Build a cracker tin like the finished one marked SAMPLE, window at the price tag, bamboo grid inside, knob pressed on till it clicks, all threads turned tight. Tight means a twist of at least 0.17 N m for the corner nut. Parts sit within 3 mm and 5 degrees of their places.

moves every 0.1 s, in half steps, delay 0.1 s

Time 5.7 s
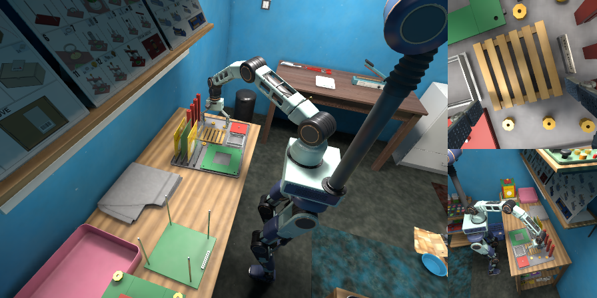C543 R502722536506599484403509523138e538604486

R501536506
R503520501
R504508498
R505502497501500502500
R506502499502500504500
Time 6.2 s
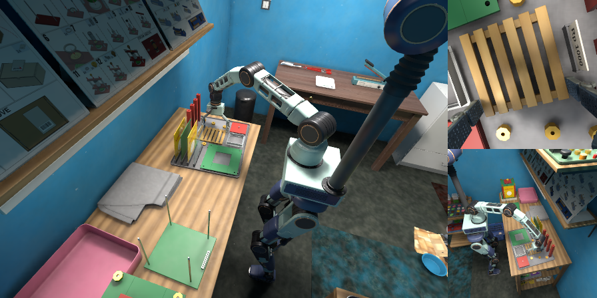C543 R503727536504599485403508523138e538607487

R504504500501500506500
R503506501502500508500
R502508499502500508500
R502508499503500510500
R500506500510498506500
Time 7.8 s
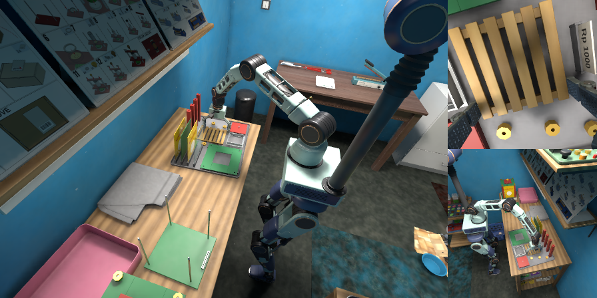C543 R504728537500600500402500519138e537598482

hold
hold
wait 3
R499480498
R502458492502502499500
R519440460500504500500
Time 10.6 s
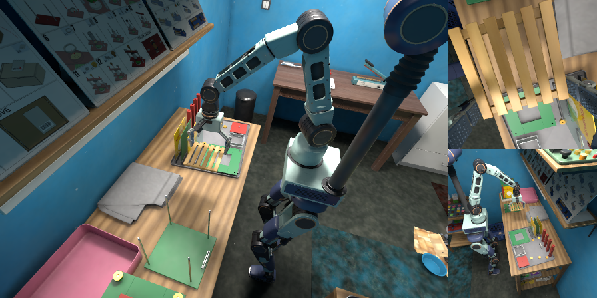C543 R494665422500600500403500526137e563543416

R470476373
R470478373498502501500
R470478373
R472478372497502499500
R472480376
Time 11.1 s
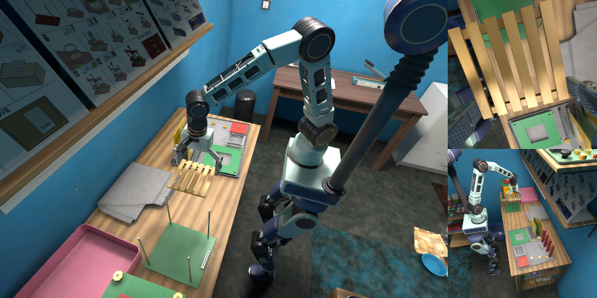C543 R485659388500600501404500528137e558547405

R473490387
R477506399498502501500
R480532417
R485556438498502501500
R490582460
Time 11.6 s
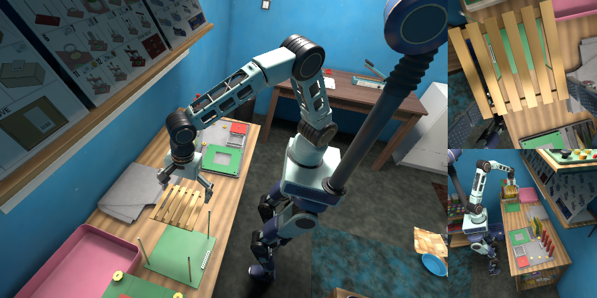C543 R479662360501600501404500529137e549556392

R496602480498502501500
R500618491
R500630500498502501500
R500632504
R503632505498502501500
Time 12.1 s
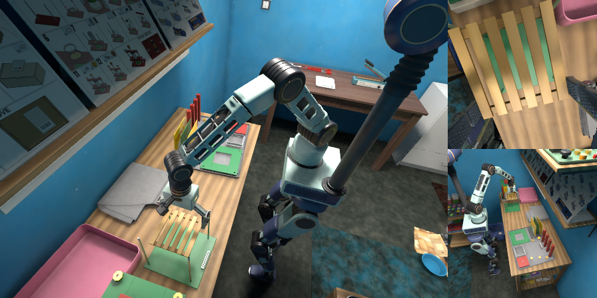C543 R477692356501600501405501531137e537570384

R502626504
R502614504499502503500e458564486
R502580504
R499548503
R500522500
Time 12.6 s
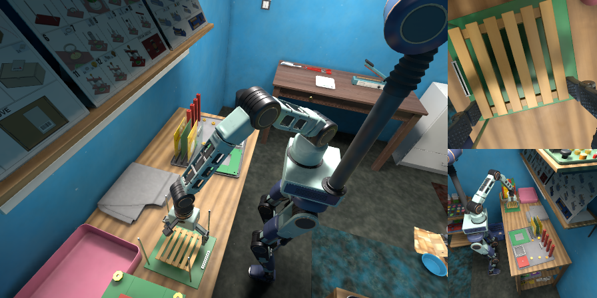C543 R478721357500600500405500532137e528585380

hold
hold
hold
R495504503
R491510505498502501500
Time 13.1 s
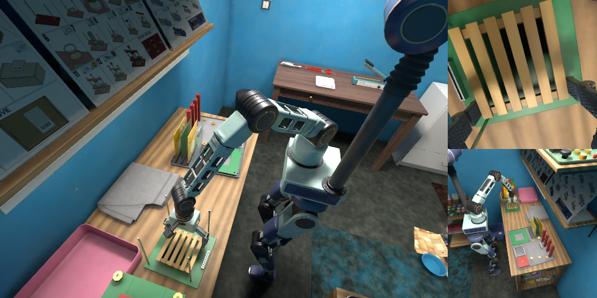C543 R478723357500600500405500532137e528586380

R491514505
R495514503499500503500
R496512502
R498510501
hold
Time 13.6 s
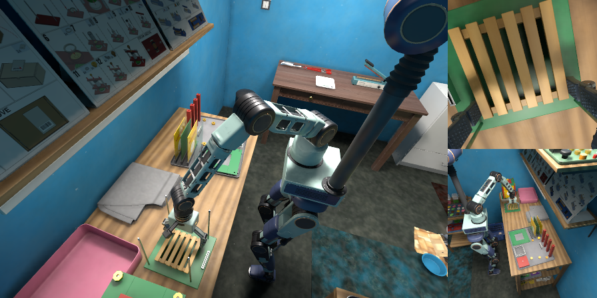C543 R476726358498600500405499532137e526588380

hold
hold
R500500500500500500510
hold
hold
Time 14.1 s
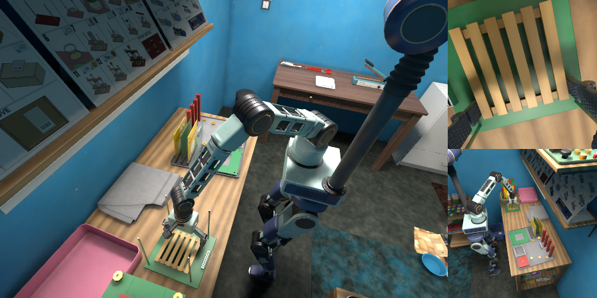C543 R476727358498600500405499532138e526588380

R502502499498500496500
R502504499498500492500
R500504500497500490500
R501506502496500493500
R504506500
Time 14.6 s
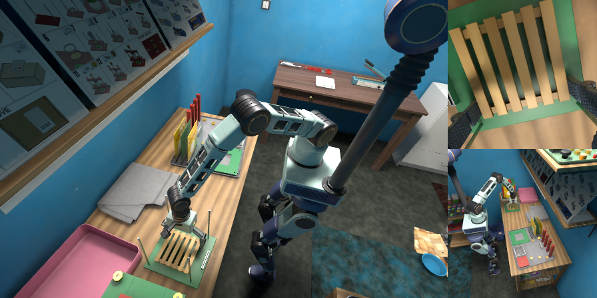C543 R476727358503600498405504532138e524590383

R506506499
R508504498499500494500
R506502499497500490500
R504502500497500490500
R504500500497500490500
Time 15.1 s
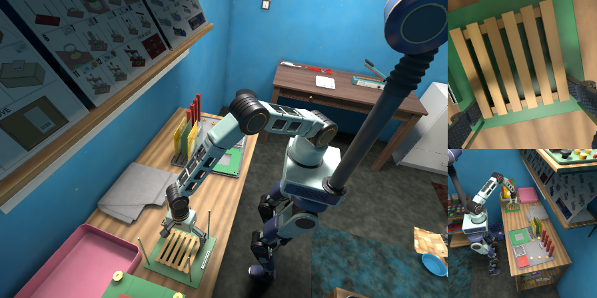C543 R476726357506600497406507532138e523590384

R504500500497500490500
R504502500497500490500
hold
R504504500
hold
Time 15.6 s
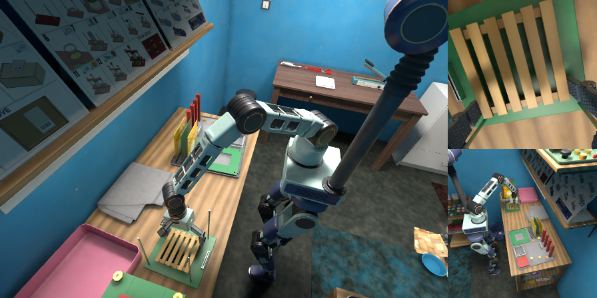C543 R476726357510599496406511532138e522591386

hold
R503506501500502500500
R503506501502502504500
R503506501503500505500
R500504500501500506500
R498502501502500508500
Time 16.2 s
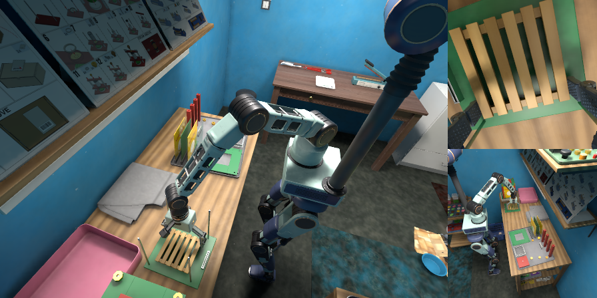C543 R476726357505600497406506533138e524590383

R496500502503500510500
R498500501502500508500
R500500500503500505500
R498500501502500504500
hold
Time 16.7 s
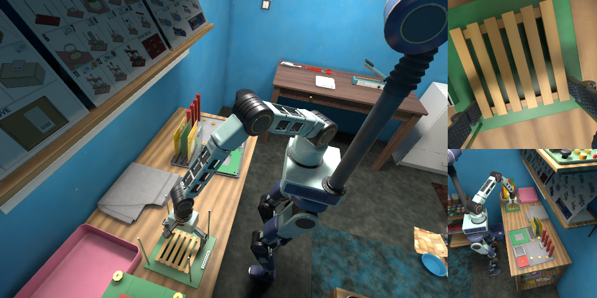C543 R476727358499600499406499533138e526588380

hold
R499500498488500504500
R499500498483500507500
R499500503496502502500
R500502500513502495500
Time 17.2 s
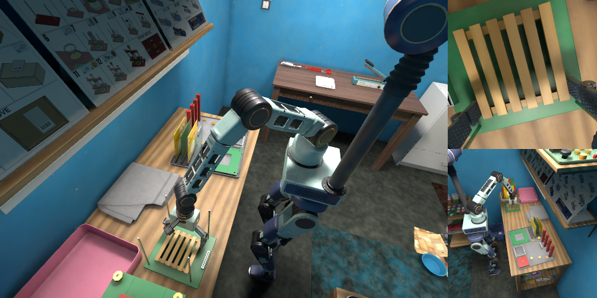C543 R476727358496600494406499533138e525587384

R501504497513500495500
hold
hold
hold
hold
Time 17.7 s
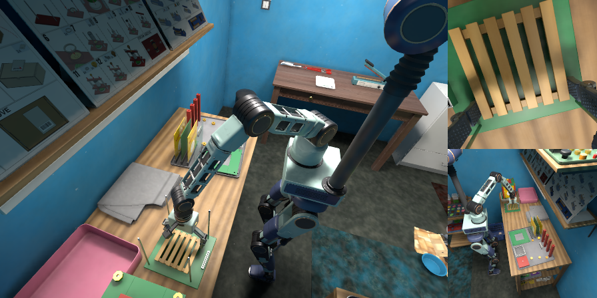C543 R476727358499600499406499533138e526588380

hold
R500500500499500498500
R500502500499500494500
R500504500498500492500
R500506500497500495500
R504506500498500496500
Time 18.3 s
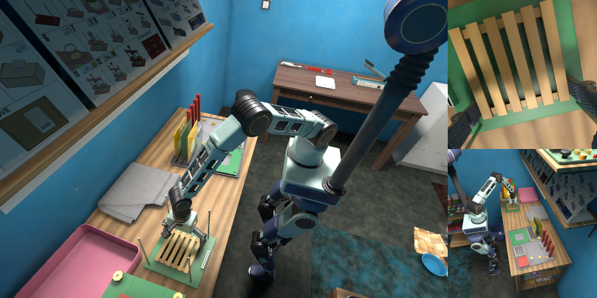C543 R476727358502600498406502533138e525590382

R508506498
R508504498499500494500
R508502498497500490500
R504500500496500488500
R504500500496500488500
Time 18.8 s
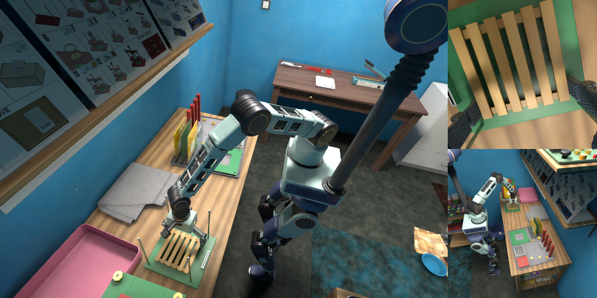C543 R476727358505600497406505533138e524590383

R504500500496500488500
R504500498497500490500
hold
hold
R503506501500500500500
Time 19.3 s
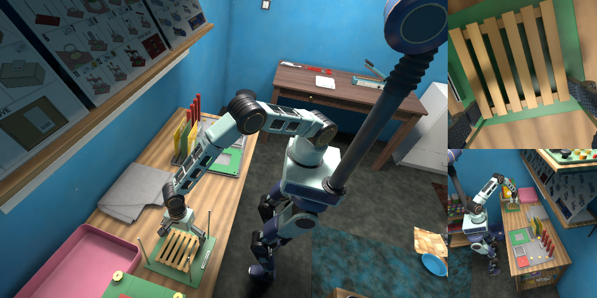C543 R476726357510599496406511533138e522591385

R503506501499500503500
R502506499501500506500
R500506500504500507500
R498504501504500507500
R498502501502500508500
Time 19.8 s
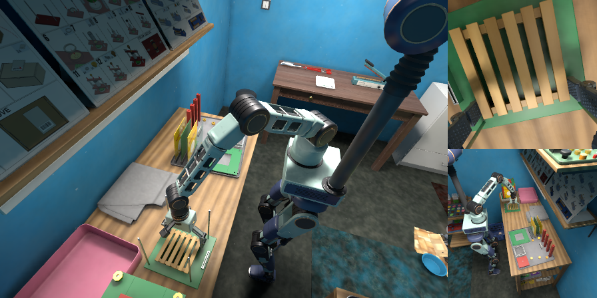C543 R476727357504600498406505533138e525590382

R498500501502500508500
R500500500504500507500
R498500501
hold
hold
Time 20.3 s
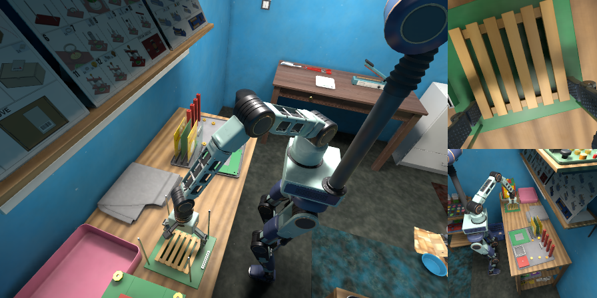C543 R476727358498600500406499533138e527588379

hold
hold
R500500500488500504500
R500500500481500506500
R501502502495500503500
